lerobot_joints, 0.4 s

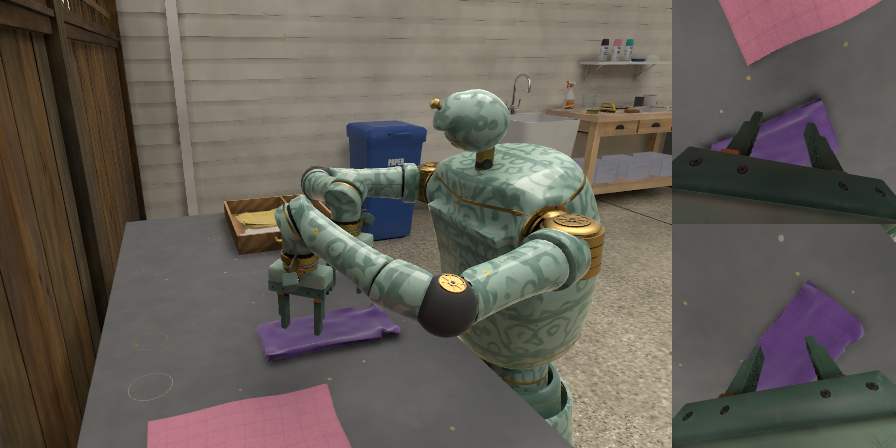R joints 108 22 -80 113 135 -121 85, 453 -43 82, 0 2 -100, -74 68 1, 57. L joints 102 20 -72 83 131 -132 -19, 589 88 83, 0 -1 -100, 78 -63 1, 57. Torso joints 163. Base. Camera 781 855 563, -30 -89 -33, -95 32 0
{"right_j1.pos": 107.6, "right_j2.pos": 22.0, "right_j3.pos": -80.3, "right_j4.pos": 112.9, "right_j5.pos": 134.9, "right_j6.pos": -120.9, "right_j7.pos": 85.1, "right_grip.pos": 52, "left_j1.pos": 102.0, "left_j2.pos": 20.0, "left_j3.pos": -71.8, "left_j4.pos": 83.4, "left_j5.pos": 131.4, "left_j6.pos": -132.2, "left_j7.pos": -19.0, "left_grip.pos": 52, "t1.pos": 163.1, "forward.pos": 0.0, "left.pos": 0.0, "turn_left.pos": 0.0}

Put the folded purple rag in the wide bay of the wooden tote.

{"right_j1.pos": 102.2, "right_j2.pos": 21.5, "right_j3.pos": -75.5, "right_j4.pos": 108.8, "right_j5.pos": 133.6, "right_j6.pos": -126.1, "right_j7.pos": 68.0, "right_grip.pos": 54, "left_j1.pos": 102.5, "left_j2.pos": 22.5, "left_j3.pos": -74.3, "left_j4.pos": 91.2, "left_j5.pos": 131.9, "left_j6.pos": -127.7, "left_j7.pos": -2.0, "left_grip.pos": 54, "t1.pos": 162.6, "forward.pos": 0.0, "left.pos": 0.0, "turn_left.pos": 0.0}
